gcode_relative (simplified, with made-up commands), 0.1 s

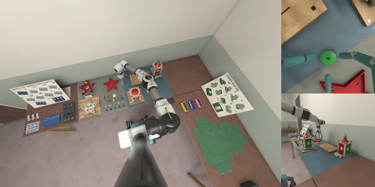R 663 38 49, 0 0 -100, -41 91 0, 57, tips 0 -35 199, 30 18 200, -30 17 200. Base. Camera 41 -19 1139, 34 -10 -93, -28 -96 0

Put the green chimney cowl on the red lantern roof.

G91 G1 X0.3 Y0.2 Z-9.6 A0.0 B0.0 C0.0 S57.1
